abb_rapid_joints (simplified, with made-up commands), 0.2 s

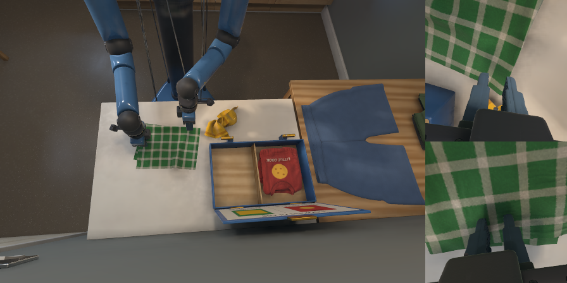R joints -9 1 94 0 -94 -81, 437 -156 15, 1 0 -100, 100 1 1, 20. L joints -33 -7 112 -6 -95 -58, 387 49 73, 21 0 -98, -98 -1 -21, 20. Torso joints 727. Base. Camera 751 64 947, -31 9 -95, 6 100 7
T_ROB_R: MoveAbsJ [-9.3,0.6,94.1,0.2,-94.4,-81.0], v10, fine, tool0;
T_ROB_R: g_MoveTo 20.2;
T_ROB_L: MoveAbsJ [-32.6,-6.8,111.6,-6.4,-94.7,-58.0], v10, fine, tool0;
T_ROB_L: g_MoveTo 20.2;
Set_torso [727.2];
Set_base [0.0,0.0,0.0];

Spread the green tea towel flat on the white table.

T_ROB_R: MoveAbsJ [-9.5,1.1,94.2,0.0,-95.7,-79.6], v20, fine, tool0;
T_ROB_R: g_MoveTo 50.2;
Set_base [0.0,-0.2,0.0];
